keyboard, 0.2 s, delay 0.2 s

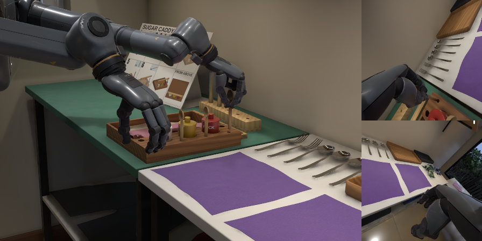R -69 308 893, 0 100 0, 88 0 -48, 55, tips 16 11 124, 27 82 125, 6 83 125, -16 83 121. L 141 337 1304, 5 99 13, -99 6 -10, 0, tips 17 -40 123, 24 -52 123, 6 -57 124, -14 -43 56. Base. Camera 1264, 0 29 96, 100 -2 0

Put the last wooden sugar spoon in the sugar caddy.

L> a1 f5
